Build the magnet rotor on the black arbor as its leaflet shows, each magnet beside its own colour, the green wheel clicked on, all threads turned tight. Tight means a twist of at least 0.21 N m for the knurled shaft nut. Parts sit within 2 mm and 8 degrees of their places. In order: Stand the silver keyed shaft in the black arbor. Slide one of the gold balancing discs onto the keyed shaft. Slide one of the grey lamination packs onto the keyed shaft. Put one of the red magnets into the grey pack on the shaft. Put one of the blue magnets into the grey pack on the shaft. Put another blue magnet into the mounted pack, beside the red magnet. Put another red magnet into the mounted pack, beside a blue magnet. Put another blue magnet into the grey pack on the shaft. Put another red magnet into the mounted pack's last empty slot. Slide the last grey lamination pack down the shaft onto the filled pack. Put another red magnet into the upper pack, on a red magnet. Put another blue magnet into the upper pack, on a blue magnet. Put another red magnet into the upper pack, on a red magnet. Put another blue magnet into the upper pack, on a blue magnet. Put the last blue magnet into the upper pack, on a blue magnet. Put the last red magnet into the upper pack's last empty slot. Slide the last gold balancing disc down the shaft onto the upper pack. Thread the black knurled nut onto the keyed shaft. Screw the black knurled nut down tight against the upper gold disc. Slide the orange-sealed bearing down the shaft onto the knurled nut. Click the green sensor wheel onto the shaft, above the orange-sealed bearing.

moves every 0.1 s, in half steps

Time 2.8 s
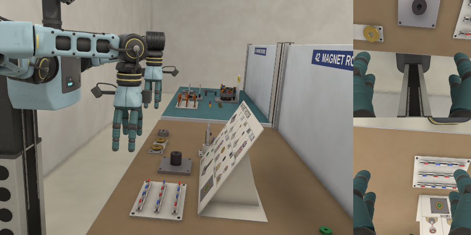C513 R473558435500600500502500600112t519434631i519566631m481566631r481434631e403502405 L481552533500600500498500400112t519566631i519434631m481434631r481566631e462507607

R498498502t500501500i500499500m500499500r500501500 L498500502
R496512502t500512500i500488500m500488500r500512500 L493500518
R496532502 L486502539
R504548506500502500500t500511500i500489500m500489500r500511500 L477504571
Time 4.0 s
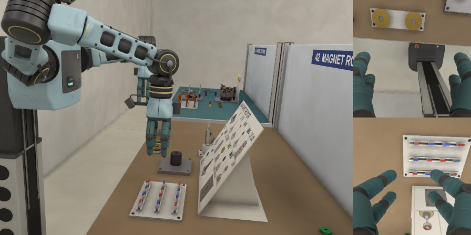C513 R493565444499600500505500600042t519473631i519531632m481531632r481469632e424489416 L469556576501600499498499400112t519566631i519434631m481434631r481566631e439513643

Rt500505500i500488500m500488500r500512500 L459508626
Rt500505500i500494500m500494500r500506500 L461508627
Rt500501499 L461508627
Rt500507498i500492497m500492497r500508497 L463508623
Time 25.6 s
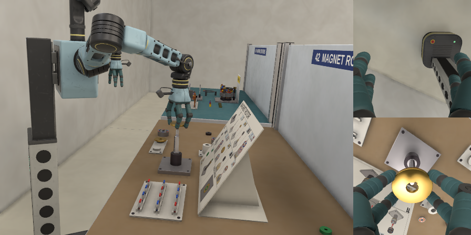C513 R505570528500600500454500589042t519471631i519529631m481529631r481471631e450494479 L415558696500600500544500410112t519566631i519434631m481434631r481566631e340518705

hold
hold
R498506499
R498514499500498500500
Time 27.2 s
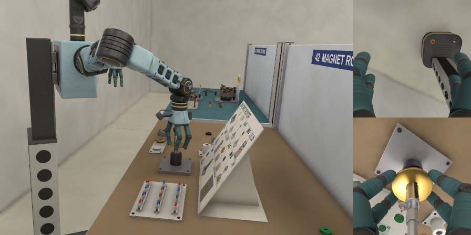C513 R506592527499600500454500589042t519471631i519530631m481529631r481471631e456504479 L415558696500600500544500410112t519566631i519434631m481434631r481566631e340518705

R498514499
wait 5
R497500501
hold
hold
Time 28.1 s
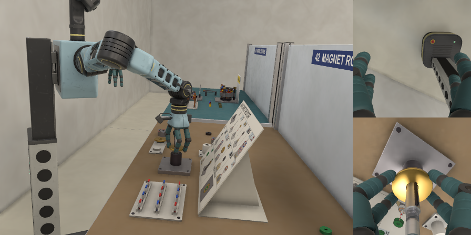C513 R506594527500600500454500589042t519471631i519529631m481529631r481471631e457506479 L415558696500600500544500410112t519566631i519434631m481434631r481566631e340518705

Rt499511497i501481494m501482495r501517495
Rt500504499i500493499m500493499r500507499
Rt500499500i500501500m500501500r500499500
Rt500497500i500503500m500503500r500497500
Rt500496500i500505500m500505500r500496500
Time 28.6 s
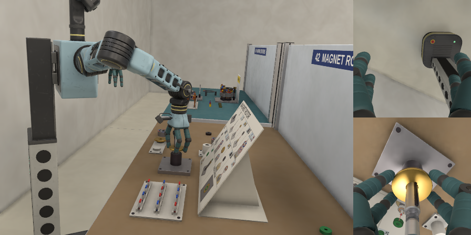C513 R506594528500600500454500589047t519469631i519531631m481531631r481469631e457506479 L415558696500600500544500410112t519566631i519434631m481434631r481566631e340518705

Rt500493500i500508500m500508500r500492500
hold
Ri500504500m500504500r500496500
R498498499i500501500
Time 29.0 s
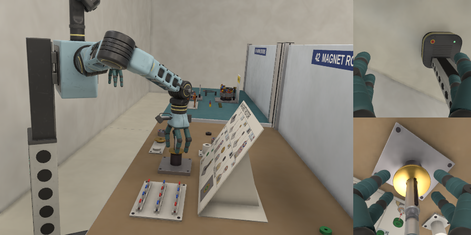C513 R506594528500600500454500589060t519462631i519538631m481538631r481462631e457506479 L415558696500600500544500410112t519566631i519434631m481434631r481566631e340518705

R498486499
R498470499
R498444499
R497420501
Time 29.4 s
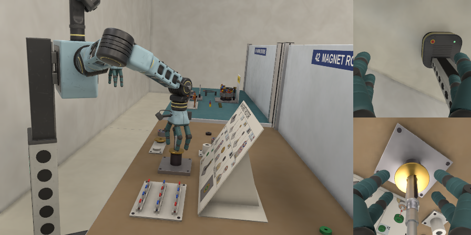C513 R506589528500600500454500589060t519462631i519538631m481538631r481462631e456503479 L415558696500600500544500410112t519566631i519434631m481434631r481566631e340518705

R498404499
R497400498
R498412499
R498432499
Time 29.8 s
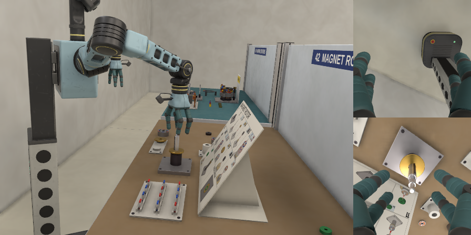C513 R505574528500600500454501589060t519462631i519538631m481538631r481462631e451495479 L415558696500600500544500410112t519566631i519434631m481434631r481566631e340518705

R498458499
hold
hold
hold
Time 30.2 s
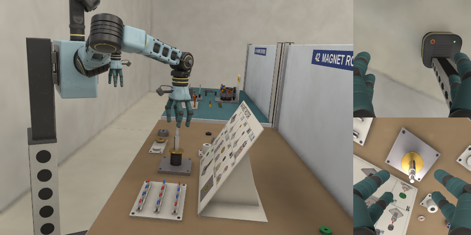C513 R506569527500600500454500589060t519462631i519538631m481538631r481462631e450494479 L415558696500600500543500410112t519566631i519434631m481434631r481566631e340518705

hold
hold
Re501534487
Re502556480
Re505570480
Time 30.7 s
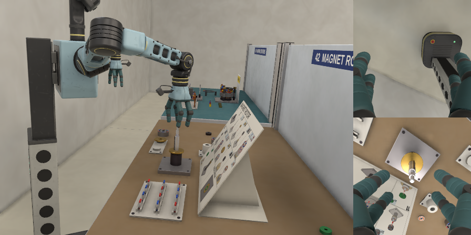C513 R505568528500600500454500589060t519462631i519538631m481538631r481462631e449498477 L415558696500600500544500410112t519566631i519434631m481434631r481566631e340518705

Re506566485
Re506558490
Re503554490
Re505544496
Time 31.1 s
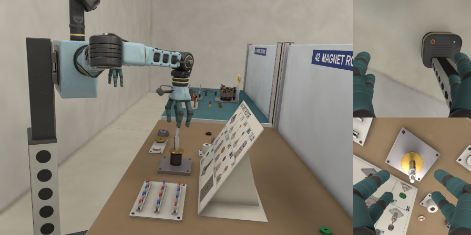C513 R506569527500600500454500589060t519462631i519538631m481538631r481462631e450508475 L415558696500600500544500410112t519566631i519434631m481434631r481566631e340518705

Re505540496
Re504532497
Re504528497
Re504526500
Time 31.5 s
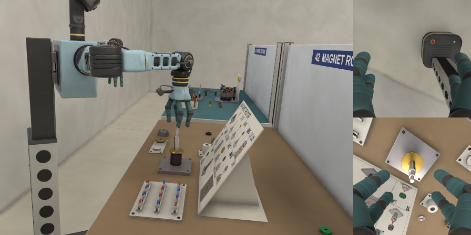C513 R505569527500600500454500589060t519462631i519538631m481538631r481462631e450514474 L415558696500600500544500410112t519566631i519434631m481434631r481566631e340517705

hold
hold
hold
hold
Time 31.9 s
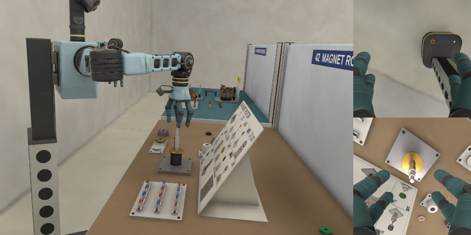C513 R506569528500600500454500589060t519462631i519538631m481538631r481462631e451516475 L415558696500600500544500410112t519566631i519434631m481434631r481566631e340518705

R494498527500510500500
R489496556500524500500
R485498592500532500500
R481502616500536500500
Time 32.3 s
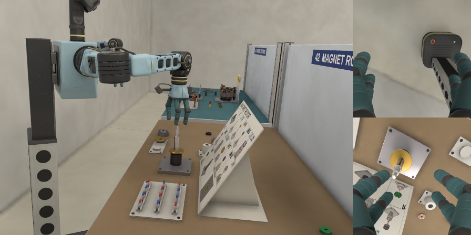C513 R504568537500600499465501594060t519462631i519538631m481538631r481462631e456517477 L415558696500600500544500410112t519566631i519434631m481434631r481566631e340518705

R478512630501536498500
R476522633501538498500
R474530632503538499500
R476536633503538499500
